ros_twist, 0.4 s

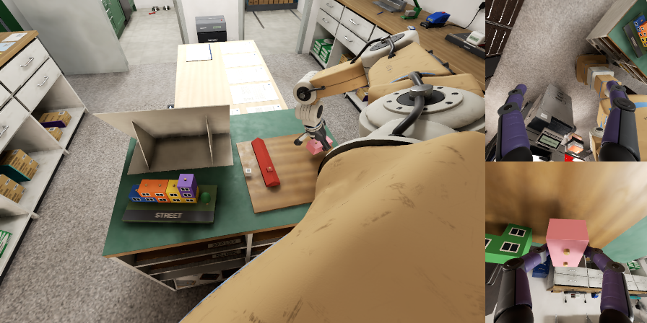R 197 -692 72, -18 -46 -87, 93 -37 0, 42, tips 0 -29 145, 0 29 146. L 382 425 630, 0 0 -100, 0 -100 0, 126, tips 0 75 146, 0 -74 147. Base. Head -50 51. Camera 64 -61 662, 40 -48 -78, -76 -65 0

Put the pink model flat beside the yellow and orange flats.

right_twist: {linear: {x: 0.019, y: 0.037, z: 0.063}, angular: {x: 0.00, y: 0.00, z: 0.70}}
right_gripper: {position: 0.027}
right_thumb: {thumb_x: 0.000, thumb_y: 0.000, thumb_z: 0.000}
right_index: {index_x: 0.000, index_y: 0.000, index_z: 0.000}
left_twist: {linear: {x: 0.000, y: 0.000, z: 0.000}, angular: {x: 0.00, y: 0.00, z: 0.00}}
left_gripper: {position: 0.126}
left_thumb: {thumb_x: 0.000, thumb_y: 0.000, thumb_z: 0.000}
left_index: {index_x: 0.000, index_y: 0.000, index_z: 0.000}
cmd_vel: {linear: {x: 0.000, y: 0.000}, angular: {z: 0.000}}
head: {pan: 0.00, tilt: 0.00}
